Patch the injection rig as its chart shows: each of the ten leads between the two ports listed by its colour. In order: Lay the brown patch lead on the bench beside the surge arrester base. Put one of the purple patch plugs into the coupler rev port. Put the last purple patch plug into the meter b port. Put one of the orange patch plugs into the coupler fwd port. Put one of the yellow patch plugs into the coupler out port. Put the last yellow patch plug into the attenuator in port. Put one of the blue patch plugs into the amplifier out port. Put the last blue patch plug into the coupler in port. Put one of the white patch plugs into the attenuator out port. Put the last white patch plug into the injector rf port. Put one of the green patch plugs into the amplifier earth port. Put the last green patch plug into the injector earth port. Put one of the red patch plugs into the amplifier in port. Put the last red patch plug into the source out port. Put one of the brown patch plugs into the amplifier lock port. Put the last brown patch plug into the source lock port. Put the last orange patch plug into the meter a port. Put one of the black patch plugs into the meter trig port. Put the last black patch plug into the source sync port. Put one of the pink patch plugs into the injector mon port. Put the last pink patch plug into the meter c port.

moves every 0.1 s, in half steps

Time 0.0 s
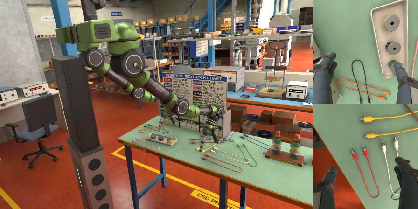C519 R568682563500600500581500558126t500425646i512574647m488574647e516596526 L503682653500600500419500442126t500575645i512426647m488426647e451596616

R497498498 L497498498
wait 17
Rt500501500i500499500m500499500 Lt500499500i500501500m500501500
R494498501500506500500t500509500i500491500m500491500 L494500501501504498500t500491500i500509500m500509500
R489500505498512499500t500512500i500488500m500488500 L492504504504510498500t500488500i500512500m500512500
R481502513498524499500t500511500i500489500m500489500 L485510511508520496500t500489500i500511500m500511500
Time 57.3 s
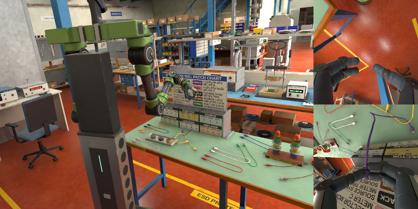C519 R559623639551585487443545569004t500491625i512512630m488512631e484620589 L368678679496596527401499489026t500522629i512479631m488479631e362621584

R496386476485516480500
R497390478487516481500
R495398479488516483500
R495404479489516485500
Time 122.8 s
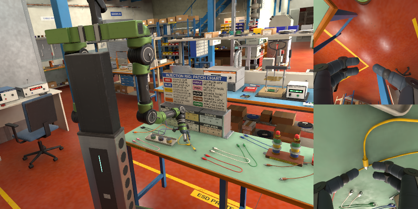C519 R539698607527596494521500598027t500477629i512521631m488521631e472623566 L368678679496596527401499489026t500522629i512479631m488479631e362621584

R500542500
R500538500
R500528500
hold
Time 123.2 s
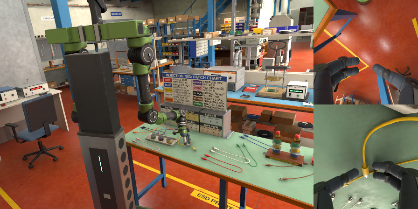C519 R539705607527596494522500598027t500477629i512521631m488521631e473623568 L368678679496596527401499489026t500522629i512479631m488479631e362621584

R499506498
hold
Ri500501501
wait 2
R497504497t500505500i500496501m500495500
hold
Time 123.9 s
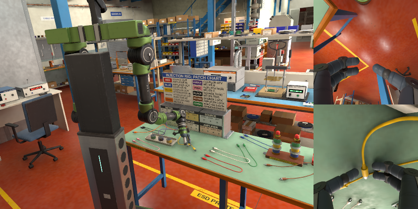C519 R539705608527596494522500598025t500478629i512520630m488521631e473623568 L368678679496596527401499489026t500522629i512479631m488479631e362621584

Rt500505500m500495500
Rt500505500i500496501m500495500
Rt500505500i500496501m500495500
Rt500505500m500495500
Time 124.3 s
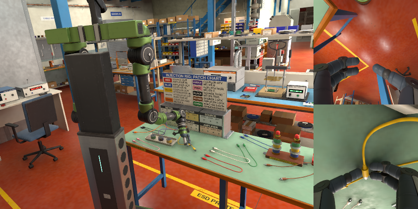C519 R539705608527596494522500598013t500485629i512515629m488514631e473623568 L368678679496596527401499489026t500522629i512479631m488479631e362621584

Rt500505500i500497501m500495500
Rt500499500i500497501m500499500
Rt500499500i500497501
Rt500501500i500501501m500499499
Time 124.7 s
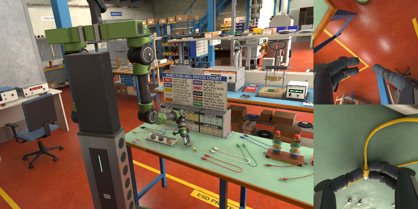C519 R539705608527596494522500598009t500486629i512512629m488512631e473623568 L368678679496596527401499489026t500522629i512479631m488479631e362621584

Rt500510494i500496498m500492496
Rt500518488i500490495m500486492
Rt500522482i500484491m500481488
Rt500520484
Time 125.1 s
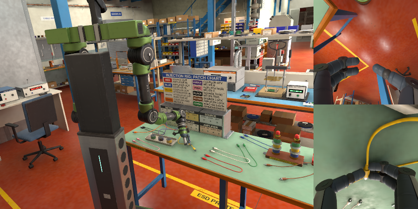C519 R539705608527596494522500598004t500491626i512513629m488512631e473623568 L368678679496596527401499489026t500522629i512479631m488479631e362621584

Rt500518487
hold
hold
hold
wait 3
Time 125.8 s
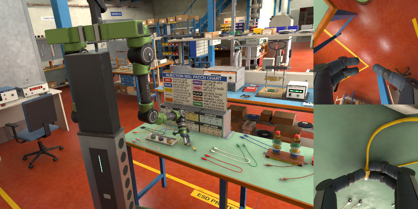C519 R539705608527596494522500598004t500491626i512513629m488512631e473623568 L368678679496596527401499489026t500522629i512479631m488479631e362621584

R499494496
R499482496
R499462496500498500500
R502440499502494499500t500515490i500486492m500483490
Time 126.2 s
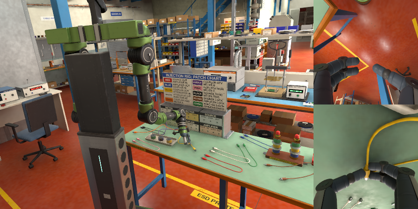C519 R539703608527596494522500598004t500491626i512512630m488512631e473623567 L368678679496596527401499489026t500522629i512479631m488479631e362621584

R504416507506486498500t500512493i500488494m500486492
R507396514511474494500
R507378525513462494500
R508370535512452492500t500515490i500487492m500484490
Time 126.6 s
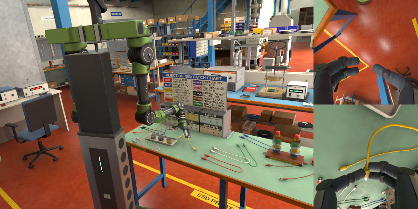C519 R540688610529596502510495599004t500491626i512512630m488512631e469623562 L368678679496596527401499489026t500522629i512479631m488479631e362621584

R507378552511442494500t500516488i500485490m500482488
R506398568509432497500t500518486i500483489m500480487
R504440579506424498500
R502482586503422501500t500515489i500486491m500483489
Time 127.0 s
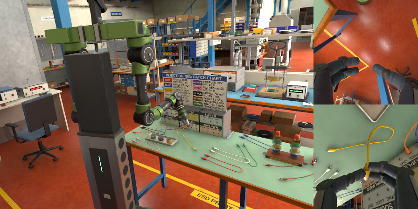C519 R541671620528594518475490596004t500491626i512512630m488512631e467623560 L368678679496596527401499489026t500522629i512479631m488479631e362621584

R501524590500420500500t500512492i500488493m500485491
R503552594499420503500
R504576598499422503500t500514490i500487492m500484490
R507588601499426503500t500516488i500485490m500482488
